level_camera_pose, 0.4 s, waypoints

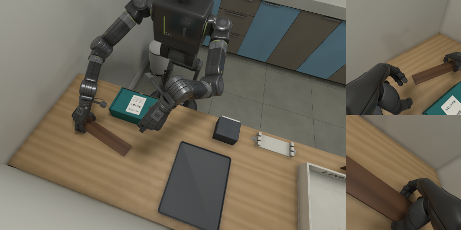R -400 907 426, -1 100 -1, -52 -1 -85, 64, tips 15 4 124, 23 84 125, 6 83 125, -10 42 59, -22 41 53. L -67 655 340, -26 90 35, 51 -17 84, 36, tips 15 -21 125, 23 -73 125, 6 -72 125, -10 -40 66, -21 -39 60. Base. Camera 1772, 6 87 48, 100 -7 0
R400727356499600499448499415064t500500500i500500500m500500500r500500500l500500500 L483664335474590535551483584036t500500500i500500500m500500500r500500500l500500500 B500500500

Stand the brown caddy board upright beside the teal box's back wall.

R400726357496600500448498415054t501508501i500499500m500499500 Lm500501500
